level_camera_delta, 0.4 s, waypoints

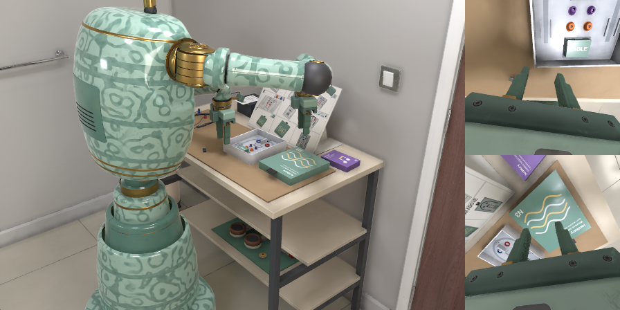R 236 693 1561, 1 100 0, 19 0 -98, 43. L -38 774 1657, 2 100 1, 46 0 -89, 45. Base. Camera 844, 0 45 89, 100 1 0

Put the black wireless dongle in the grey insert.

R499500500500500500500 L430524522501531502497 B500500500
